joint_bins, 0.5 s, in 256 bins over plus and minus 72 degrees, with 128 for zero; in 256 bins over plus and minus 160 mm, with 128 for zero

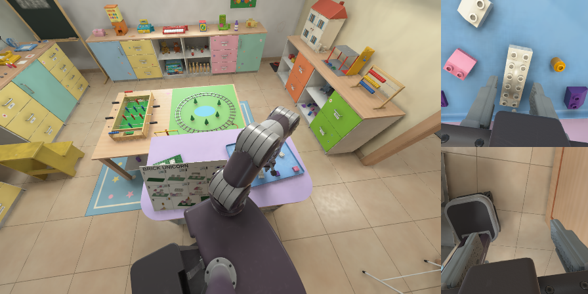R joints 43 19 25 104 0 31 -43, 323 -433 1031, 0 0 -100, 0 -100 0, 94. L joints 22 40 52 77 -2 11 45, 376 319 830, -1 0 -100, 91 -41 -1, 45. Torso joints 809. Base. Head 65 56. Camera -27 64 1673, 24 51 -83, 91 -42 0

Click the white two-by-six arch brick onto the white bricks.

128 128 128 128 128 128 128 255 128 134 128 124 128 126 128 123 128 128 128 128 128 128
